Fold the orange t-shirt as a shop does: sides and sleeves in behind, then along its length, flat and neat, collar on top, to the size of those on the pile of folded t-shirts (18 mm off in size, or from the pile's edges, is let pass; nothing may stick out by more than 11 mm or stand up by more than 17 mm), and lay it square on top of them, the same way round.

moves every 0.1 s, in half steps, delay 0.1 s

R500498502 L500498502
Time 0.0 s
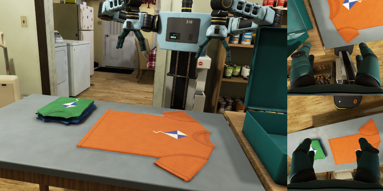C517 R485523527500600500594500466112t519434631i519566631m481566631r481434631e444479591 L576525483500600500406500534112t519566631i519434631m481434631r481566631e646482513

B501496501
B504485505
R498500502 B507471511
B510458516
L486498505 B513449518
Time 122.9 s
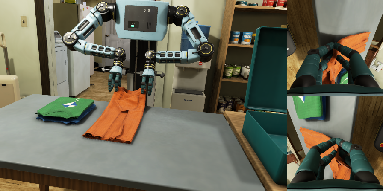C517 R463583537491580441512560579000t519498631i519507632m481516631r481499631e394525583 L509583530491580441488440421000t519501631i519493632m481492633r481508632e588526553

R500472498524500498500 L500472498524500498500
R500472498524500496500 L500472500524500498500
R500470498524500496500 L502472500524500496500
R500470498522500496500 L502470500522500496500
R500470498522500498500 L500468500522500496500
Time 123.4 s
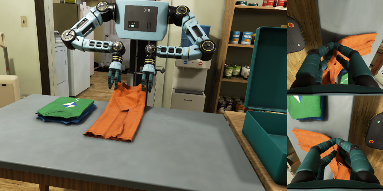C517 R463577536493590457514544589000t519498631i519507632m481516631r481499631e393522579 L509577530493590456487456411000t519501631i519493632m481492633r481508632e588522549

R500468498522500498500 L500466498522500496500
R500466498524500496500 L500466498524500496500
R500464498524500496500 L500464500524500496500
R500462498524500496500m500457469 L500460500524500498500
R500460498524500496500 L500458500524500498500
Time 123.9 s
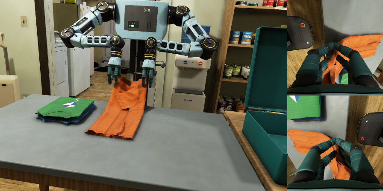C517 R462571536495595470514531594000t519498631i519507632m481516631r481500630e393519576 L509571529496595469486469406000t519501631i519493632m481492633r481508632e587520546

R500456498524500498500 L500454498524500498500
R500452498524500496500 L500452498524502496500
R500448500522500498500 L500450500522502496500
R500448500520500496500 L500448500520500496500
R500450500520500498500 L500450500520500496500
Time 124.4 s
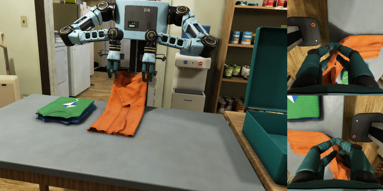C517 R462562535498599487515513598000t519498631i519507632m481516631r481500630e394516571 L509562529498599487485486402000t519501631i519493632m481492633r481508632e585517542

R500454500518500498500e506480475 L500452498518500498500e488476475
R500460500516500499500e504478476 L500458500516500499500e492472475
R500466500512500499500e500474478 L500464500512500499500e496470476
R500472500510500499500e498476482 L500472500510500499500e496472480
R500480502e497478484 L500478500e497476484
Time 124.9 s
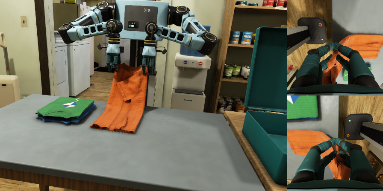C517 R462554535499600497515503599000t519498631i519507632m481516631r481500630e394513568 L509554529499600497485497401000t519501631i519493632m481492633r481508632e584513538

R500488502e497484490 Le499484490
R500492502502500500500
hold
hold
hold
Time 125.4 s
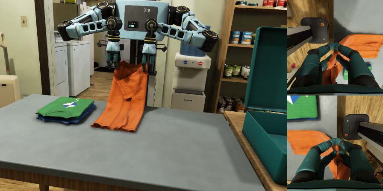C517 R462551535500600500515500599000t519498631i519507632m481516631r481500630e394510566 L509551529500600500485500401000t519501631i519493632m481492633r481508632e584510536

hold
hold
hold
hold
hold
hold
R500500502
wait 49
R500496502 L500496504
R500494504 L500494504e499484492
R503490506 L501490506e501478490
R503486506e495486494 L503486506e501476488
R503482508e493478493 L503482508e501482490
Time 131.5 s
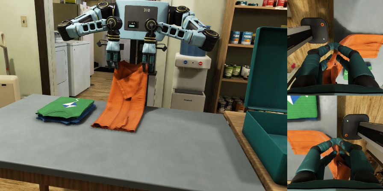C517 R462551535500600500515500599000t519498631i519507632m481516631r481500630e394509565 L509550529500600499485499401000t519501631i519493632m481492633r481508632e584508536

R501478508e493474491 L503478508
R501474510e493474491 L501474510
R501470512e493472491 L501470512e499478490
R501468512e493472489 L501468514e499472488
R501466514e495470488 L503466514e499468486
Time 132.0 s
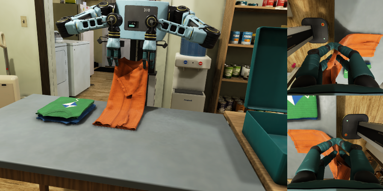C517 R463546537500600500515500599000t519498631i519507632m481516631r481500630e392504563 L509545531499600499485499401000t519501631i519493632m481492633r481508632e584504533

R501466514e495470490 L503466514e499470486
R501464514e495468490 L503464514e499470488
R501464514e495468490 L503464514e499468490
R503464514e495468492 L503464514e499466488
R503464516e499468490 L501464514502500498500e499468488
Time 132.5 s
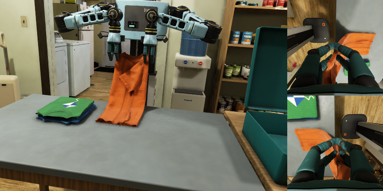C517 R463539539500600500515500599000t519498631i519507632m481516631r481500630e391497561 L509539533499600499485499401000t519501631i519493632m481492633r481508632e584498531

R503464516e497468492 L501464514e497468488
R501466514e497468492 L501466514e499466490
R501468514e495470494 L503468514500500500500e503466494
R501470512e498476496 L503470514e501468494
R503472512e500480496 L503472512e501470494
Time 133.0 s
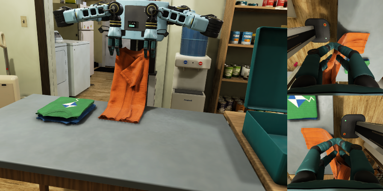C517 R463533541500600500515500599000t519498631i519507632m481516631r481500630e391492560 L510532535500600500485500401000t519501631i519493632m481492633r481508632e584492530

R503476510e500482496 L501476510e499470494
R503482510e498480496 L501482510e502472496
R501486506e496478498 L501486508
R501488506e498478498 L501488506
Re496486500
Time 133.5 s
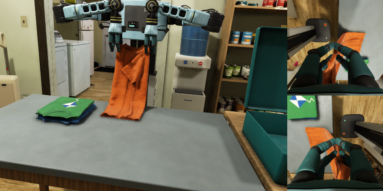C517 R464528543500600500515500599000t519498631i519507632m481516631r481500630e391487559 L510528537500600500485500401000t519501631i519493632m481492633r481508632e584486529

hold
hold
hold
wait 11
R500500502 L500500504
R500510502e498508500 L500510504e500512500
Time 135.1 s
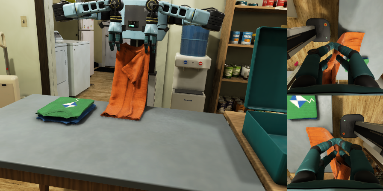C517 R464528543500600500515500599000t519498631i519507632m481516631r481500630e390486559 L510527537500600500485500401000t519501631i519493632m481492633r481508632e584485529

R500526502e498524500 L500526502e500530500
R500544502e498542500 L500544502e500546500
R500558502e498556502 L500558502e500558500
R500562502e498560502 L500562502e502560502
R500556502e498554502 L500556502e502554502
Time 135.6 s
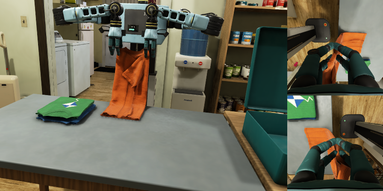C517 R464536543500600500515500599000t519498631i519507632m481516631r481500630e390494559 L510536537500600500485500401000t519501631i519493632m481492633r481508632e584494529

R500546504e500546500 L500546502e502546500
R500538504e500544498 L500538502e500544498
R500526504e500536498 L500528502e500534498
L500514502
hold
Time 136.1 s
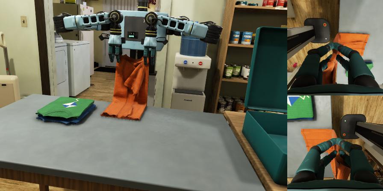C517 R464544543500600500515500599000t519498631i519507632m481516631r481500630e390502559 L510543537500600500485500401000t519501631i519493632m481492633r481508632e584502529

R502502502
hold
hold
hold
hold
hold
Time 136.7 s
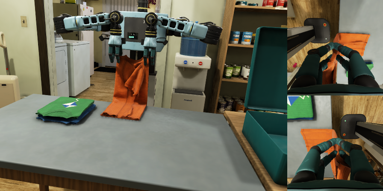C517 R464544543500600500515500599000t519498631i519507632m481516631r481500630e391502559 L510543537500600500485500401000t519501631i519493632m481492633r481508632e584502529

R500502500 L500502500
R498506496 L500508496
R497514492 L499514492
R497518488 L499518488
R496524482 L498524482
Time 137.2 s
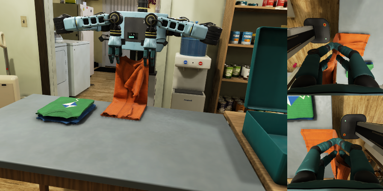C517 R463545542500600500515500599000t519498631i519507632m481516631r481500630e390503559 L510545536500600500485500401000t519501631i519493632m481492633r481508632e584502529

R496528478500500498500 L498528478
R496532474 L496530474
R495532472 L495532472500500500500
R493532470 L495532470502500500500
R493530470502500500500 L495532470
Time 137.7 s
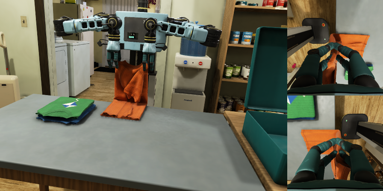C517 R463551537500600501515499599000t519498631i519507632m481516631r481500630e390505560 L509551531500600500485500401000t519501631i519493632m481492633r481508632e584505529

R493530470 L495530470504500500500
R495528470502500500500 L495528470
R495526472502500500500 L495524472504500500500
R496522476 L496520476
R496516482502500500500 L496516482
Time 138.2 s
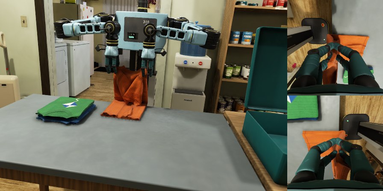C517 R461557531501600503515497599000t519498631i519507632m481516631r481500630e391508560 L508557524501600503485503401000t519501631i519493632m481492633r481508632e583508529

R499512486 L497512486
R499506492
hold
hold
hold
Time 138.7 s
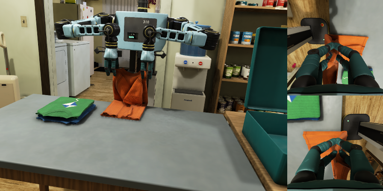C517 R461559529501600503515497599000t519498631i519507632m481516631r481500630e392508559 L507559522501600503485503401000t519501631i519493632m481492633r481508632e583508529

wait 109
R500500498 L500500496502500500500
R499502492502500500500 L499502490
R496506482 L498506482504500500500
R496510474504500500500 L498508474
R495514466506500499500 L495512464504500500500
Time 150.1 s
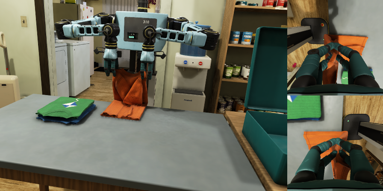C517 R460560526501600505515495599000t519498631i519507632m481516631r481500630e392509559 L507559520501600505485505401000t519501631i519493632m481492633r481508632e582508529

R494518460506500497500 L494516458506500499500
R494524454506500497500 L494524452508500499500
R493530450508500497500 L493530448508500499500
R493536448508500499500 L493536446508500499500
R493542446508500499500 L493542444508500499500
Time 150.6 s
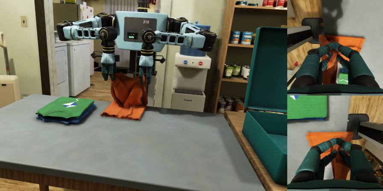C517 R459565517502599510515489598000t519498631i519507632m481516631r481500630e396511556 L506564510502599511485511402000t519501631i519493632m481492633r481508632e578510527

R493546446508500499500 L493546446508500499500
R491550449508500499500 L491550449508500499500
R492552453510500499500r500538465 L494552452508500499500
R494556456510500499500 L494554454510500499500
R494558458510500499500 L494556458510500499500
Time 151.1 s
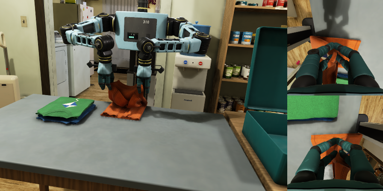C517 R457575507503598518514482597000t519498631i519507632m481516631r481500630e403514552 L504574500503598518485518403000t519501631i519493632m481492633r481508632e570514526

R494558460508500497500 L494556460508500499500
R495554464508500497500 L495554464508500499500
R495548470506502499500 L495548470506500499500
R496540476504502500500 L496542476506500499500
R498534480504500500500 L498534480
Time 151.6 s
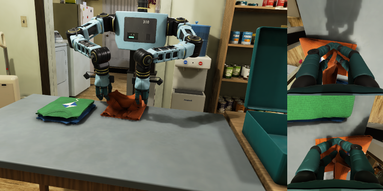C517 R456586499504597524515476596000t519498631i519507632m481516631r481500630e412518549 L503585493503597524485525404000t519501631i519493632m481492633r481508632e561518526

R499526486 L499526486502500500500
R499520490502500500500 L499520490502500498500
hold
hold
hold
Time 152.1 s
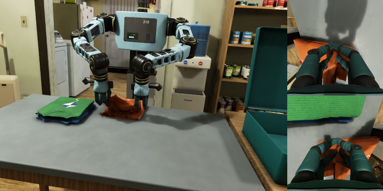C517 R456590497504597526515474595000t519498631i519507632m481516631r481500630e416519548 L503589490504596526485526405000t519501631i519493632m481492633r481508632e556519526

hold
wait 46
R500506500502500500500 L500504500
R500510496 L500510496502500500500
R499516494504500500500 L499516492504500500500
R499516492504500500500 L499516492
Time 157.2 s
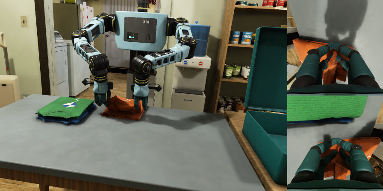C517 R456591496504596526515473595000t519498631i519507632m481516631r481500630e417520547 L502590490504596526485527405000t519501631i519493632m481492633r481508632e555519526

R499518492504500500500 L499516492504500500500
R499516492504500500500 L499514494
L500510496502500500500
hold
hold
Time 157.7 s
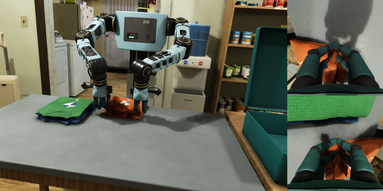C517 R456594494505596529514470594000t519498631i519507632m481516632r481500630e423521546 L502593488504596529485530406000t519501631i519493632m481492633r481508632e549520527

R500500502 L500500502
hold
hold
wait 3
R501496506496500500500t500528480i500457463m500457469r500537466 L500500500496500500500t500472479i500543464m500544463r500457465
R501494508492500501500t500517488i500469476m500467480r500525479 L500500498494500501500t500483488i500531477m500533476r500469478
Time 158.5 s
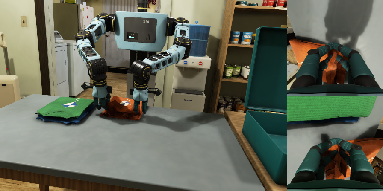C517 R456594494505596529514471595000t519498631i519507632m481516631r481500630e423521546 L502594488505596529485529405000t519501631i519493632m481492633r481508632e549520527

R501494508490500501500t500493498i500497494m500491495r500496497 L498502496490500503500t500507498i500504494m500505494r500496495
R500496502490500501500t500478500i500520498m500510499r500474501e480490504 L500500496490500503500t500524500i500481498m500482498r500518499
R500498498490500501500t500478501i500523500m500515500r500470501e488492501 L500500496488500503500t500522501i500478500m500478499r500522500
R499498494490500501500t500481501m500517501r500473501 L501500494488498501500t500519501m500477499r500523500
R499498494488500501500t500491501m500509501r500487501 L499498494488500501500m500489500r500511500
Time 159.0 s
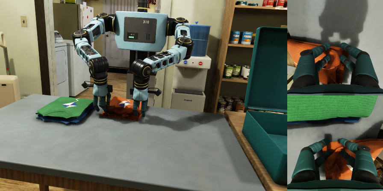C517 R456594494504597522515478596033t519475631i519525631m481527631r481474631e418520547 L502594486503597522485522404033t519525631i519476631m481473631r481526631e552520527

R497498494488500501500m500503500r500497500 L499498494488500501500m500497500r500503500
R497498494488500501500 L499498494490500501500
R499498494490500503500m500499500 L499498494490500503500m500502500
R499498492490500503500 L499498492490500503500e506492497
R499498492488500501500 L499498492488500503500m500501500
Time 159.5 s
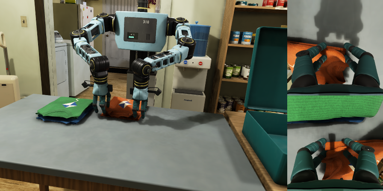C517 R455594492503599515515485598041t519471631i519529631m481529631r481471631e416519548 L501594484502599515485515402041t519529631i519472631m481471631r481530631e555520526

R499498492488500501500 L499496490488500501500
R499498492488500501500 L499496492488500501500
R499496492488500501500 L499496492488500501500
R497496492490500501500 L499498492490500501500
R497496494492500501500
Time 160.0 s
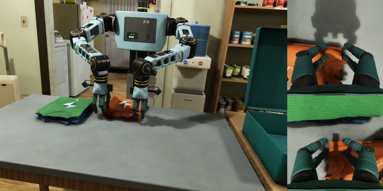C517 R455594490502600507515493599041t519471631i519529631m481529631r481471631e414519549 L501594482501600507485507401041t519529631i519472631m481471631r481530631e557519526

L500498498496500500500
R500498500
hold
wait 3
L502498504
hold
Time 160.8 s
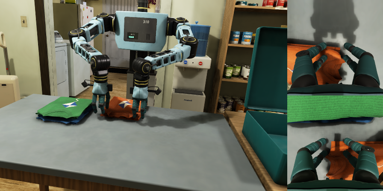C517 R455593489501600505515495599041t519471631i519529631m481529631r481471631e413519549 L501594481501600506485506401041t519529631i519472631m481471631r481530631e557519526

hold
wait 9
R500494502t500496499i500504500m500504500r500496500 L502492502t500504500i500495500m500496500r500504500
R500486502 L502486504
R500478502t500496500 L502478504498500500500i500496500r500503500
R500470504498500500500 L503470506
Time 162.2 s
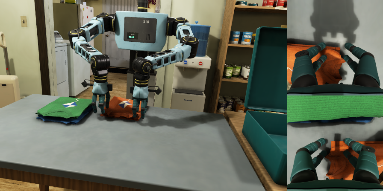C517 R455593489501600505515495599046t519469631i519531631m481531631r481468631e413519549 L501593481501600506485506401046t519531631i519469631m481469631r481532631e558518526

R500464504496500500500 L503464510496500500500t500501500
R501460506 L503460514496500500500
R502456518494500503500 L504456526494500503500
R507454532492500503500 L507454537492500503500
R511454549490500501500 L509454551492500503500
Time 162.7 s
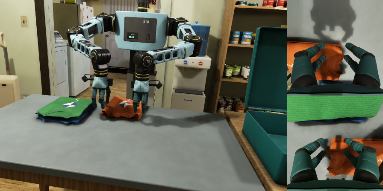C517 R455586490501600503515497599050t519467631i519532631m481532631r481467631e410516549 L502586483501600503485503401049t519533631i519467631m481467631r481533631e562516525

R514458561490500501500 L509460559490500501500
R516470567492500501500 L510470565492500501500
R516480567492500501500 L508480568492500501500
R516488567492500501500e469494517 L508488566492500501500e537496511
R516492567492500501500 L508492566492500501500e533494509
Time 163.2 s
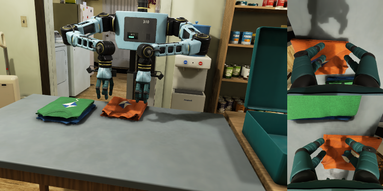C517 R457579500500600496515504599050t519467631i519532631m481532631r481467631e401514554 L503579494499600496485496401050t519533631i519467631m481467631r481533631e573514527

R516494567492500501500 L508494568492500501500
R516496567492500501500 L506496568492500501500
R516496563494500501500 L504496566494500503500
R513496557494500501500 L505498560494500501500
R513498551496500500500 L505498552496500500500
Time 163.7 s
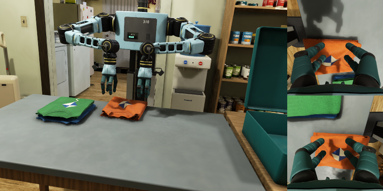C517 R461578513499599489515511598050t519467631i519532631m481532631r481467631e396514557 L505578506498599490485490402050t519533631i519467631m481467631r481533631e579513529

R510500543496500500500 L504498544496500500500
R509500535 L501498536
R506500526498500502500 L502500526498500500500
L502500518
R503498510
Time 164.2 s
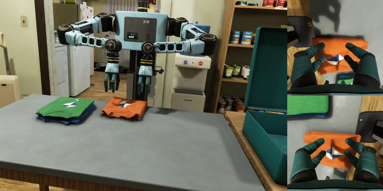C517 R463578521499599487515513598050t519467631i519532631m481532631r481467631e394514559 L505577515498599487485487402050t519533631i519467631m481467631r481533631e582514530

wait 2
R500500502
hold
L500498502498500500500
R504502500
R508504497502500500500 L503500506
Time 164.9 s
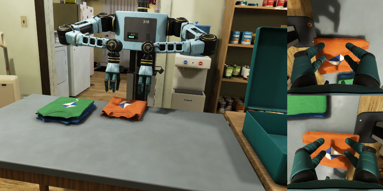C517 R463578522498599487515514598050t519467631i519532631m481532631r481467631e394515559 L505577516498599487485486402050t519533631i519467631m481467631r481533631e582514530

R512506495 L503500508496500500500
R515508493504500498500 L505500510
R519512490504500498500 L505500514494500501500
R523516490506500497500 L506498518494500501500
R527520489508500499500 L506498522492500503500
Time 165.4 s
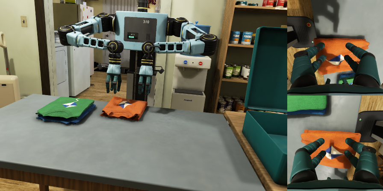C517 R466580520499599489515511598050t519467631i519532631m481532631r481467631e398516557 L506578517498599484485484402050t519533631i519467631m481467631r481533631e583515531

R527524487508500499500 L508498523492500503500
R527526487508500499500 L510500525490500503500
R525530490508500499500 L511500529490500501500
R525532492508500497500 L511500531488500501500
R523534492508500497500 L511500533488500501500
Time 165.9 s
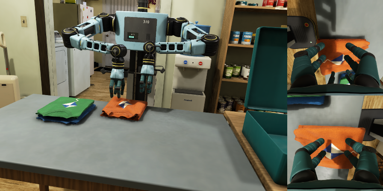C517 R471584518499600494515506599050t519467631i519532631m481532631r481467631e403518554 L508578521496598479485478403050t519533631i519467631m481467631r481533631e585515532

R521534492 L511498535486500501500
R520536494504500500500 L512500539486500501500
R516536497504500500500 L512500541486500501500
R512534499 L510500541486500501500
R506530499 L507500537486500501500
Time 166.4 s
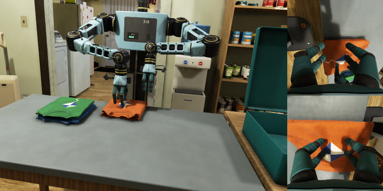C517 R475591516500600499515501599050t519467631i519532631m481532631r481467631e408522552 L510578528495595470486469406050t519533631i519467631m481467631r481533631e587516534

R504526500 L505500534488500503500
R502522502 L503500530490500503500
R500516502 L502498524492500501500
R500512502 L502498520494500501500
R500508502500500500500m500501500 L501498514494500501500
